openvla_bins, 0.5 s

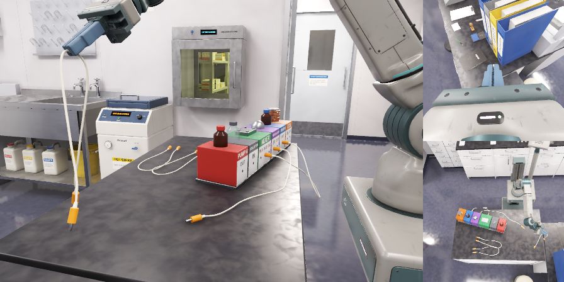R -238 -162 521, -48 74 -48, -81 -15 57, 2. Base. Camera 1203, 1 -97 -24

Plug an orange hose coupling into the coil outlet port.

119 104 130 127 129 131 0 128 128 128
